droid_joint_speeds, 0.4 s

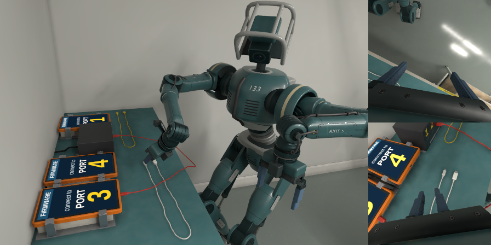R joints 96 -4 -109 64 -102 105 138, 534 -61 96, 19 -61 -77, -96 -29 0, 26. L joints -19 104 23 116 104 -87 31, 362 391 161, 0 0 -100, 0 100 0, 110. Torso joints 331. Base. Camera 974 749 666, -54 -73 -41, -81 58 4

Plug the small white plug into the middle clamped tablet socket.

[-0.03, 0.02, -0.26, -0.36, 0.57, 0.09, 0.58, 0.77, -0.01, -0.01, -0.01, 0.01, -0.01, 0.01, 0.01, 0.00, 0.007, 0.000, 0.000, 0.000]
